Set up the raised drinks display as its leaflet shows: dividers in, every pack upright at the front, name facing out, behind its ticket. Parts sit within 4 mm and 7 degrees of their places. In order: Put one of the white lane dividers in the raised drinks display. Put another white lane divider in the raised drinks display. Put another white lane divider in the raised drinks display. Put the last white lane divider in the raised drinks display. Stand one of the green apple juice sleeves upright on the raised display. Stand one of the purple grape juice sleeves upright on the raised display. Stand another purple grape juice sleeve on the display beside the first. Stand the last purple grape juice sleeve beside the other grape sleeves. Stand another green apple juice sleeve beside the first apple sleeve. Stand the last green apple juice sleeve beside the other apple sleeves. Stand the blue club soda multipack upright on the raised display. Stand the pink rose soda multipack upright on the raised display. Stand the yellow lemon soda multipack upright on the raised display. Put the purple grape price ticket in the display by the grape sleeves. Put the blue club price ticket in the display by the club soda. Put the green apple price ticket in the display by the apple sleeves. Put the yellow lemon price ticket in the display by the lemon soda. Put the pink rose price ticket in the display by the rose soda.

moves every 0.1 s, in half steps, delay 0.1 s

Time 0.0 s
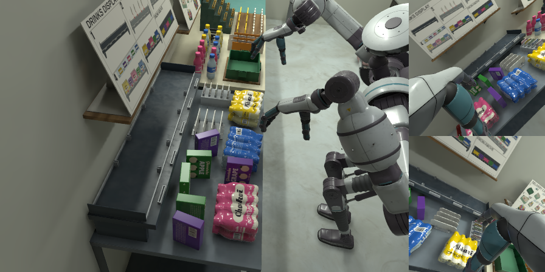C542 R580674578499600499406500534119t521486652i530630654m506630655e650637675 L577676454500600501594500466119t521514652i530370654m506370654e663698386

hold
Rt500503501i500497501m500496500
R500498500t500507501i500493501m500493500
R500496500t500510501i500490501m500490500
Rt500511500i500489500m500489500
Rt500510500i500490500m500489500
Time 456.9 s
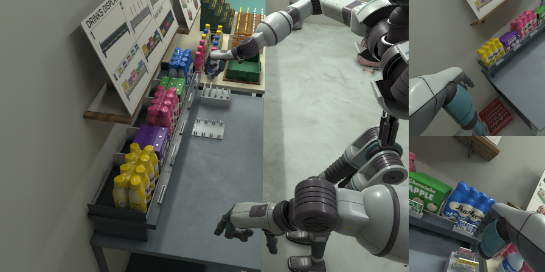C542 R518725625467594504411468533006t521539653i524576655m509555593e653636665 L534683354500600500595500469085t521514652i522370652m509446593e669627324

R509556516
R501542504
R499524498
hold
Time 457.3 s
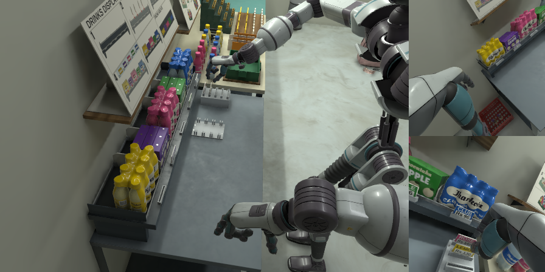C542 R520736629467594504411468533006t521539653i524576655m509555593e652640664 L534683354500600500595500469085t521514652i522370652m509446593e669627324

hold
hold
hold
R500500500
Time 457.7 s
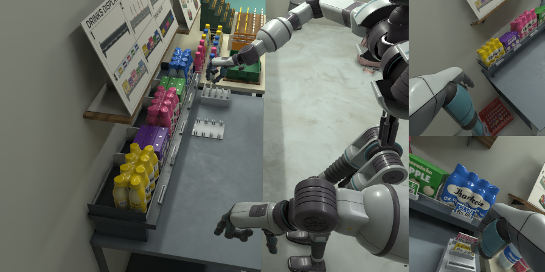C542 R520736628467594504411468533006t521539653i524576655m509555593e652640664 L534683354500600500595500469085t521514652i522370652m509446593e669627324

hold
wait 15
R500520500501502502500
R500538497502502503500
R500544497
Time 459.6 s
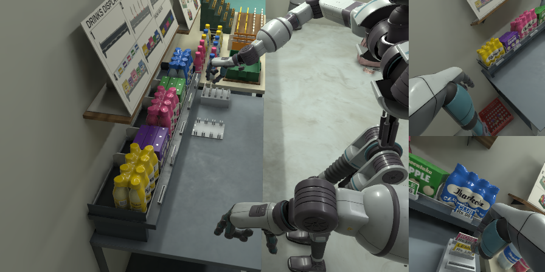C542 R520739628467594505412467533006t521539653i524576655m509555593e651642664 L534683354500600500595500469085t521514652i522370652m509446593e669627324

R500536500e487512495
R500522500
hold
hold
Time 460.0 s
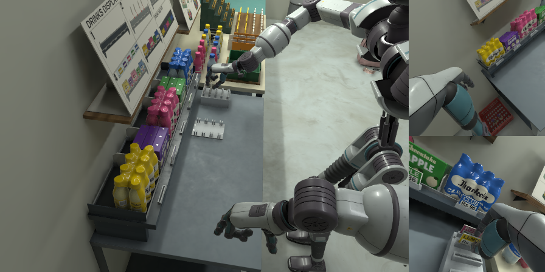C542 R520745628466594505412466533006t521539653i524576655m509555593e649644663 L534683354500600500595500469085t521514652i522370652m509446593e669627324

hold
hold
Rt500501500i500497500
Rt500504500i501495500
Ri501494500
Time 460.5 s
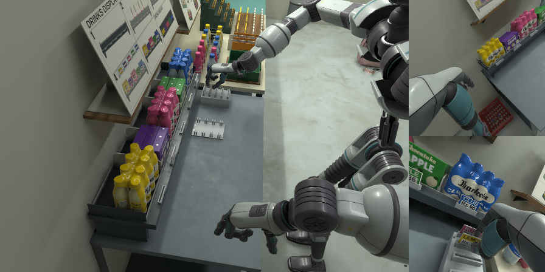C542 R520745628466594505412466533005t521540653i524575655m509555593e649644663 L534683354500600500595500469085t521514652i522370652m509446593e669627324

Rt500504500i501494500
Rt500504500i501494500
Ri501494500
Rt500504500
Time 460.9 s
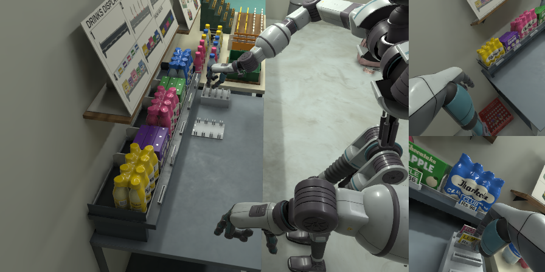C542 R520745628466594505412466533000t522545653i525568655m509555593e649644663 L534683354500600500595500469085t521514652i522370652m509446593e669627324

Rt500499500i500498499
Rt500504499i500494498m500500499
Rt501509497i501490496m500499496
Rt501512496i502489496
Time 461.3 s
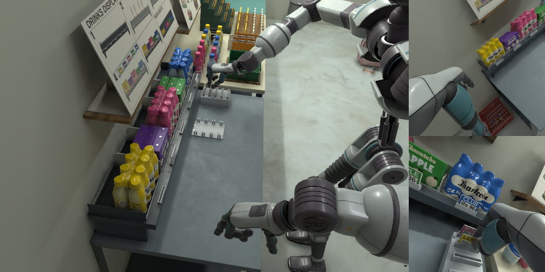C542 R520745628466594505412466533000t521545653i525565655m509555592e649644663 L534683354500600500595500469085t521514652i522370652m509446593e669627324

Rm500500496
Rm500500496
R500500500m500500496
Rm500500496
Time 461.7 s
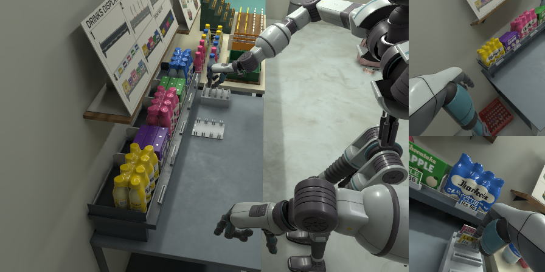C542 R520745628466594505412466533000t522546653i525565655m509554587e649644663 L534683354500600500595500469085t521514652i522370652m509446593e669627324

Rm500500496
hold
Rm500500496
hold
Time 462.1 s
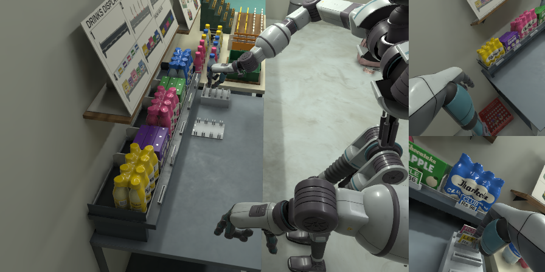C542 R520745628466594505412466533000t522547653i525565655m509554582e649644663 L534683354500600500595500469085t521514652i522370652m509446593e669627324

hold
Rm500501498
hold
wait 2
R500496500
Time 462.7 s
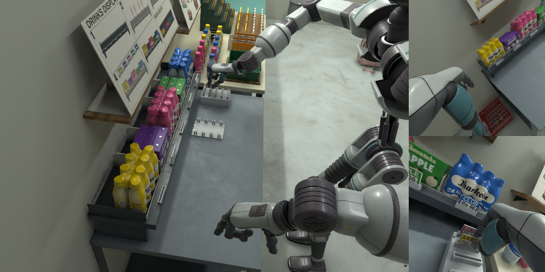C542 R520745628466594505412466533000t522547653i525565655m509555579e649644663 L534683354500600500595500469085t521514652i522370652m509446593e669627324

R500478500
R499456498
R497436492
R495428479
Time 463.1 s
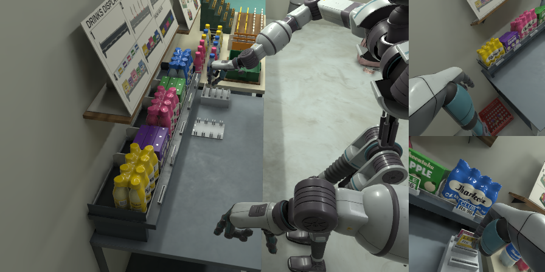C542 R520737628466594505412466533000t521547653i525564655m509555579e651641664 L534683354500600500595500469085t521514652i522370652m509446593e669627324

R489446446e484484499
R483474409497500500500e456502489
R475490391e439516482
R475492388497498500500e432522476
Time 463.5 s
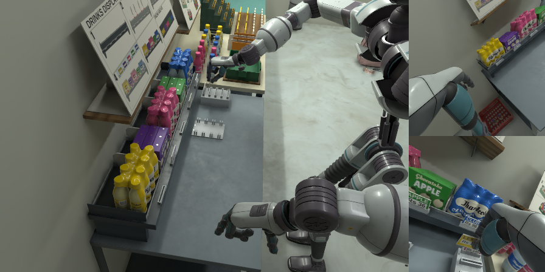C542 R516729611466594504412466534000t521547653i525564655m509555579e644641662 L534683354500600500595500469085t521514652i522370652m509446593e669627324

R475490388e432522472
R478492388e428524467
R478490388498500501500e426524464
R479496390e424526461
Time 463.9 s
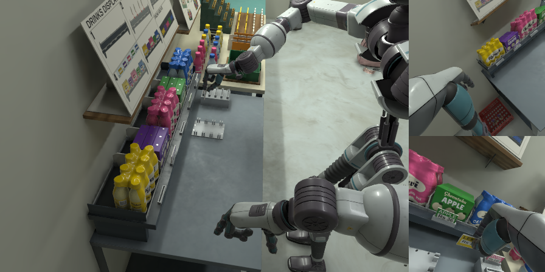C542 R512727587465594502412467534000t521547653i525564655m509555579e629645656 L534683354500600500595500469085t521514652i522370652m509446593e669627324

R477494390e423526456
R475490391497500500500e423524449
R477492390e423522446
R478494388t502511497m500501500e423524442
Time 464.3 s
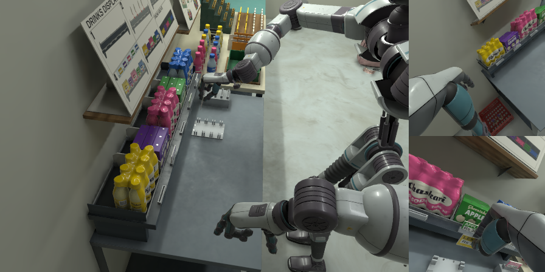C542 R507725564466594501412467534000t521547653i525564655m509555579e613651645 L534683354500600500595500469085t521514652i522370652m509446593e669627324

R478492388e424524436
R477490390498498501500e429522433
R477492390e431520429
R479494390e432520423
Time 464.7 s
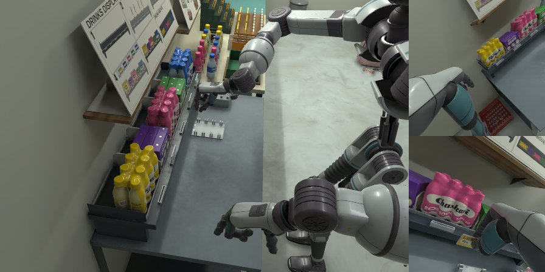C542 R502724540465594500412468534000t522547653i525565655m509556578e597656631 L534683354500600500595500469085t521514652i522370652m509446593e669627324

R479492390498500501500e434518419
R478490388e439518416
R478492388e441516412
R477492390498500501500e444514410
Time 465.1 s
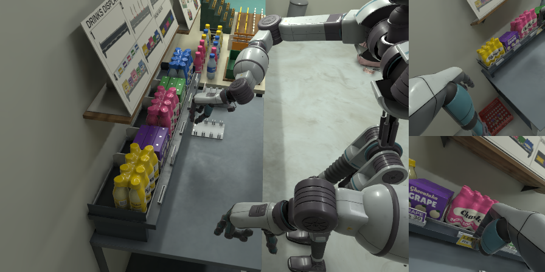C542 R497722516465594499412468534000t522547653i525565655m509556579e583659612 L534683354500600500595500469085t521514652i522370652m509446593e669627324

R478492391e450514408
R478490391e455512407
R479490390498500501500e460510404
R478494388497498500500e463510401
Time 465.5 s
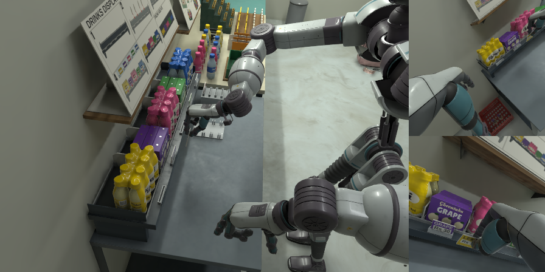C542 R492720493465594498412468535000t522547653i525565655m509556579e573662592 L534683354500600500595500469085t521514652i522370652m509446593e669627324

R478490388e467506401
R479490390498500501500e471504399
R479490390e477502397
R478492391497500502500e481502396
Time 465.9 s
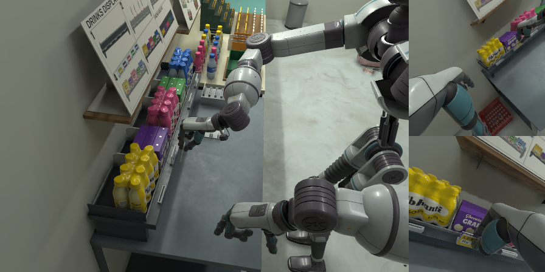C542 R487719469466594497412469535000t522547653i525565655m509556579e567663570 L534683354500600500595500469085t521514652i522370652m509446593e669627324

R477492390e486500395
R479492390498498501500e491498392
R479490390497498502500e496496393
R478490396e502494394
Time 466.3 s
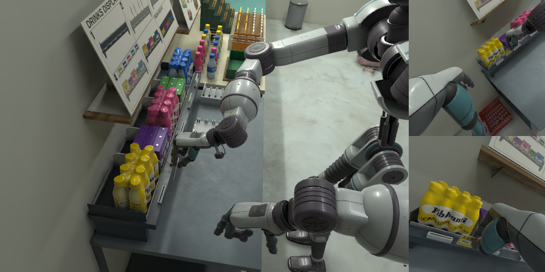C542 R482717445465594495411469535000t522547653i525565655m509556579e565662546 L534683354500600500595500469085t521514652i522370652m509446593e669627324

R474500411e504496404
R471506430497500502500e507496422
R468514464
R468518493
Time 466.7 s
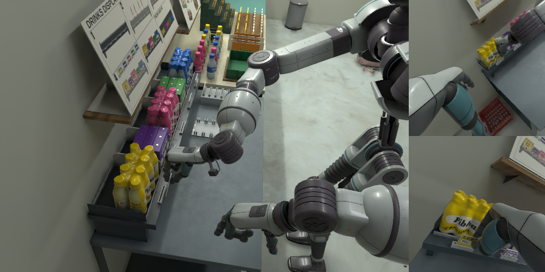C542 R477718430465594494412469535000t522547653i525565655m509556579e566662529 L534683353500600500595500469085t521514652i522370652m509446593e669627324

R479514508498498501500
hold
R500500503
hold
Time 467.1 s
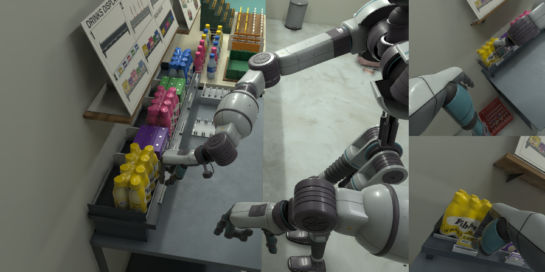C542 R474720430465593493411469535000t522547653i525565655m509556579e566662528 L534683354500600500595500469085t521514652i522370652m509446593e669627325

hold
hold
hold
hold
hold
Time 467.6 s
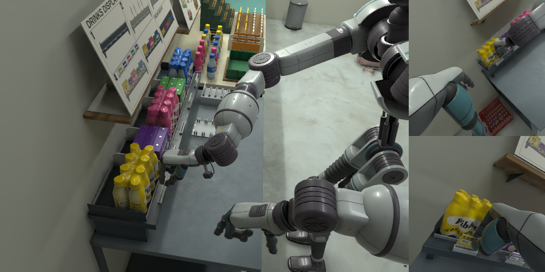C542 R474720430465593493411469535000t522547653i525565655m509556579e566662528 L534683354500600500595500469085t521514652i522370652m509446593e669627324

Rt503511496i501491497
hold
hold
hold
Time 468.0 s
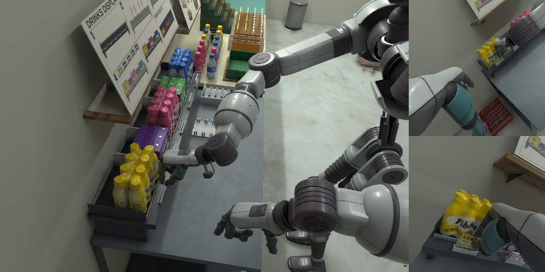C542 R474720430465593493411469535000t522547653i525565655m509556579e566662528 L534683354500600500595500469085t521514652i522370652m509446593e669627324

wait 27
R496508501500502500500
R494518502502504499500
R497520502
R498514501
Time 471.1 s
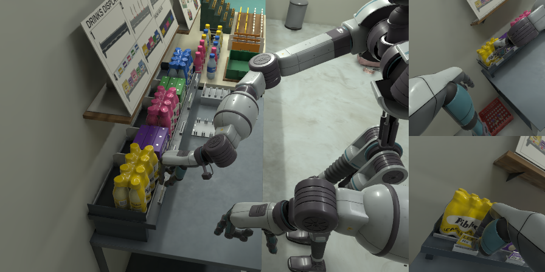C542 R473722431465594494412470536000t522547653i525565655m509556579e567664527 L534683354500600500595500469085t521514652i522370652m509446593e669627325

R498510501
R500508503503500500500
R498506501506500498500
R498506497507502500500
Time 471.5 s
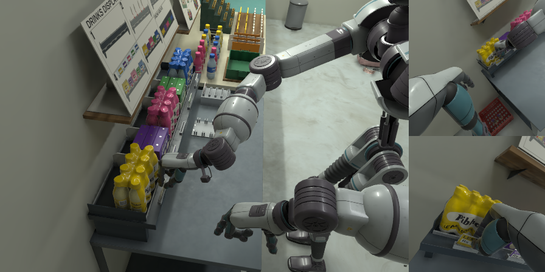C542 R473724431465594495412469536000t522547652i525565655m509556579e568664525 L534683354500600500595500469085t521514652i522370652m509446593e669627324

R497508495507502500500
R498508497507502500500
R494506499507502500500
R496508498506500498500
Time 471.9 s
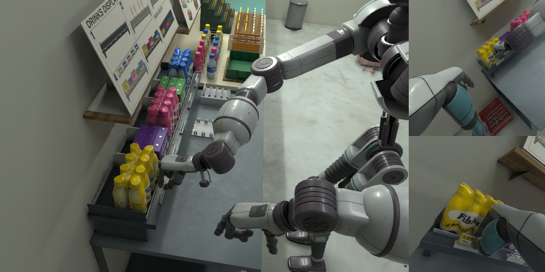C542 R473726430466594501412468535000t522547652i525565655m509556579e569663521 L534683353500600500595500469085t521514652i522370652m509446593e669627324

R496510498508500497500
R495508496507502500500t501511497
hold
hold
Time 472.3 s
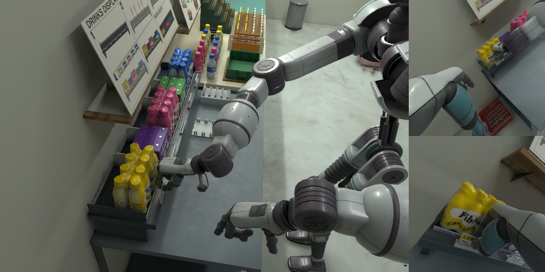C542 R472727430467594506412467534000t521547652i525565655m509556579e570663517 L534683354500600500595500469085t521514652i522370652m509446593e669627325

hold
hold
hold
hold
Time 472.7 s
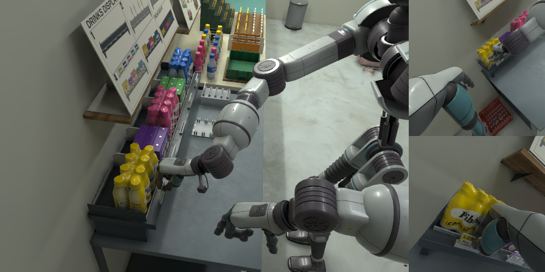C542 R472727430466594506412467534000t521547653i525565655m509556579e570663517 L534683354500600500595500469085t521514652i522370652m509446593e669627325

hold
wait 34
Rt502507498i501493498
Rt500502499i500498499
Rt500499500i500500499
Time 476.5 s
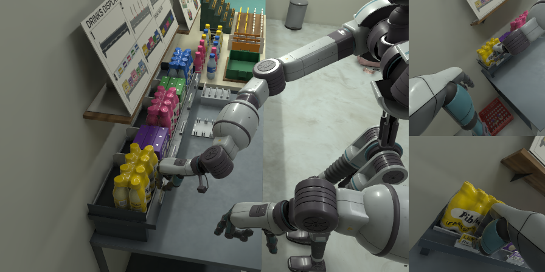C542 R472727430466594506412467534000t521547653i525566655m509556579e570663517 L534683354500600500595500469085t521514652i522370652m509446593e669627324

Ri500501500
Rt500499500
Rt500499500i500501500
Rt500496500i499502499
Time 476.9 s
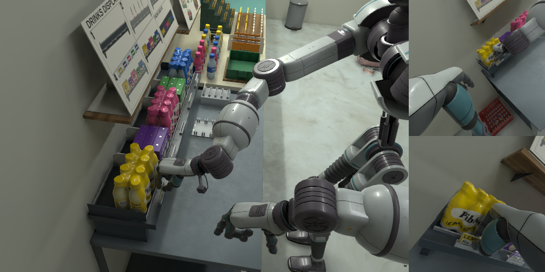C542 R472727430466594506412467534000t521546653i525568655m509556579e570663517 L534683354500600500595500469085t521514652i522370652m509446593e669627324

Rt500493500i499508499m500499505
hold
Rt500497500m500499509
Rt501500501i500502501m500501506
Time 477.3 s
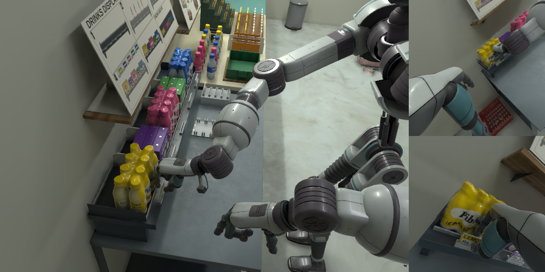C542 R472727430466594506412467534005t521539653i524575654m509555584e570663517 L534683354500600500595500469085t521514652i522370652m509446593e669627324

Rt501502501m499502505
Rm500500503
Rm500500502
Rm500500502
Rm500499503
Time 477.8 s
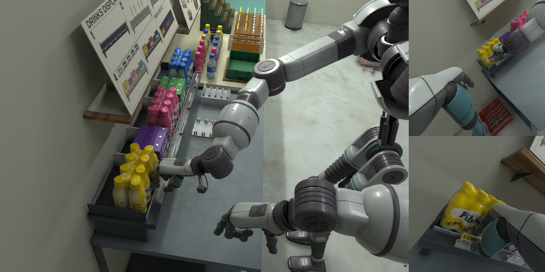C542 R472727430466594506412467534004t522541654i524575655m509555592e570663517 L534683354500600500595500469085t521514652i522370652m509446593e669627324

hold
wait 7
R503480500t500499500i500501500
R508458501
R526446509
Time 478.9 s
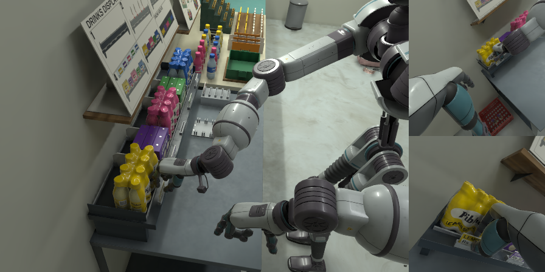C542 R472724430466594505412466534004t522541654i524576655m509555593e569662519 L534683354500600500595500469085t521514652i522370652m509446593e669627324

R551452521
R566464546500500497500
R572476569
R571486585e492508611
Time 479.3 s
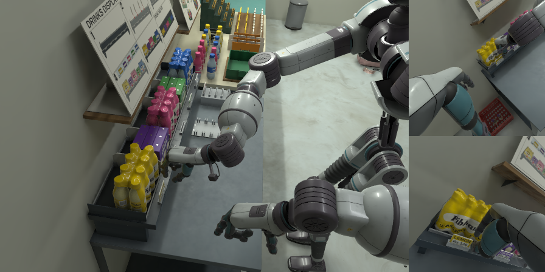C542 R483715437466594505412467534005t522540654i524576655m509555593e565662535 L534683353500600500595500469085t521514652i522370652m509446593e669627324

R568488591e496502610
R562490596e502502608
R557494599e508504606
R551498601e511504607
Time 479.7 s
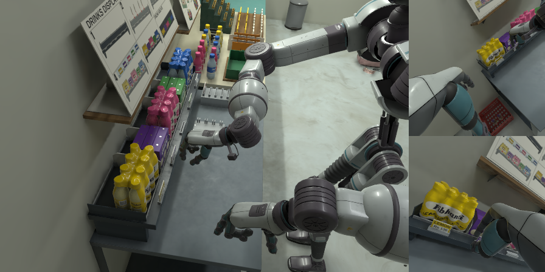C542 R497712456466594505412466534005t522540654i524576655m509555593e566663559 L534683354500600500595500469085t521514652i522370652m509446593e669627324

R548498603e517502608
R544500606e522500609
R539498609502500499500e528494607
R538502610e534494608
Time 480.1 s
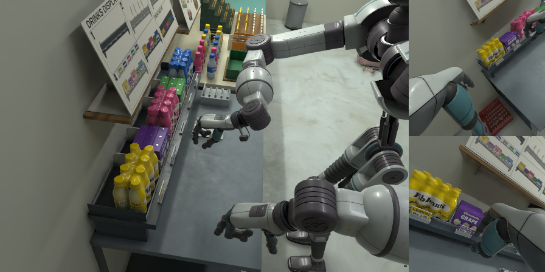C542 R507711478466594505412466534005t522540654i524576655m509555593e570663582 L534683354500600500595500469085t521514652i522370652m509446593e669627324

R535502610500500497500e538492607
R532504609e544492606
R529504611e549488605
R529506611e555486603
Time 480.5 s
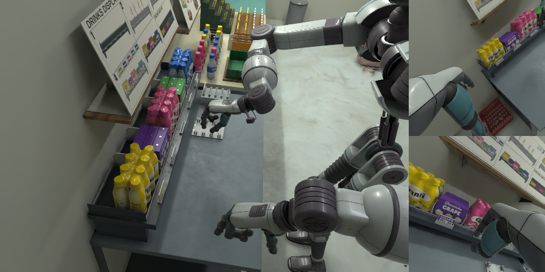C542 R515711501466594505412467533005t522540654i524576655m509555593e580661605 L534683354500600500595500469085t521514652i522370652m509446593e669627324

R527506613e561484601
R522504612e566480598
R520506613e572478596
R517508612e578476592
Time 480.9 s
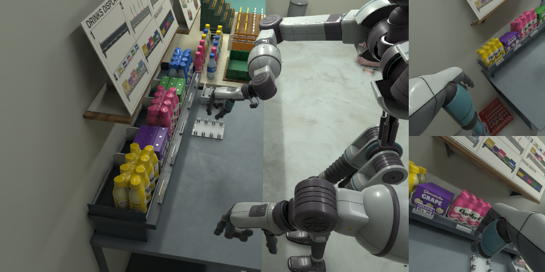C542 R520712525466594505412467533005t522540654i524576655m509555593e594657627 L534683354500600500595500469085t521514652i522370652m509446593e669627324

R516508613e582472587
R515508612e586470581
R513512613e587472576
R507510612e590472569
